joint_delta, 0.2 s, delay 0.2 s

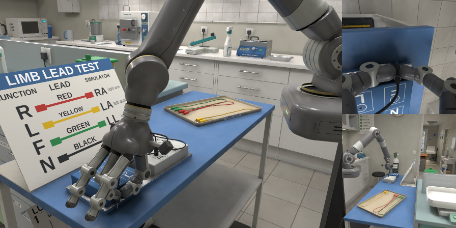R joints -14 40 24 109 -17 20 -30, 531 371 32, 14 31 -94, 37 86 34, 5, tips 0 -17 158, 30 97 175, 0 11 160, -30 97 175. Torso joints 790. Base. Camera 299 857 409, 22 -92 -33, -97 -24 1

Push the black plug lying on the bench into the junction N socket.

R526456524515502540480495t500510494i500495502m500485490r500495502
